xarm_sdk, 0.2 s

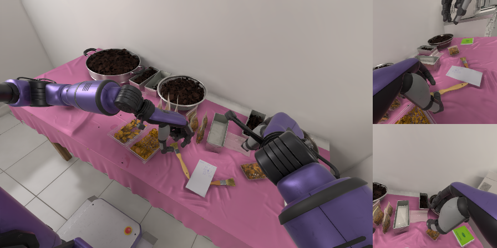R 672 -501 262, 32 24 -91, 89 -41 21, 44, tips 26 47 218, 41 117 220, 10 117 219, -18 70 115, -38 69 104. L 622 -219 41, -15 -32 -94, -83 55 -5, 17, tips 30 -51 195, 29 -113 198, 11 -76 130, -17 -71 115, -37 -68 104. Camera 169 -429 779, 62 25 -74, 47 -87 10
right.set_servo_cartesian([672.4, -501.1, 261.6, 167.3, -20.4, 69.8])
right.set_gripper_position(221)
right.move_thumb(26.2, 47.0, 217.9)
right.move_index(41.4, 117.2, 219.9)
right.move_middle(10.5, 116.6, 219.2)
right.move_ring(-17.6, 69.9, 115.3)
right.move_little(-37.6, 68.5, 104.3)
left.set_servo_cartesian([622.2, -218.5, 41.2, -176.9, -20.3, -124.6])
left.set_gripper_position(86)
left.move_thumb(29.6, -51.2, 195.4)
left.move_index(29.4, -113.0, 198.1)
left.move_middle(11.0, -75.6, 129.6)
left.move_ring(-17.5, -70.7, 115.5)
left.move_little(-37.3, -68.3, 104.4)

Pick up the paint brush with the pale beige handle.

right.set_gripper_position(223)
right.move_thumb(26.1, 47.1, 217.9)
right.move_ring(-17.0, 69.6, 114.8)
right.move_little(-37.4, 68.1, 104.3)
left.set_servo_cartesian([622.1, -218.5, 41.2, -176.9, -20.3, -124.6])
left.set_gripper_position(85)
left.move_thumb(29.7, -51.2, 195.4)
left.move_index(29.2, -113.1, 198.2)
left.move_middle(11.0, -75.9, 130.0)
left.move_ring(-17.6, -70.9, 115.9)
left.move_little(-36.7, -68.4, 104.4)
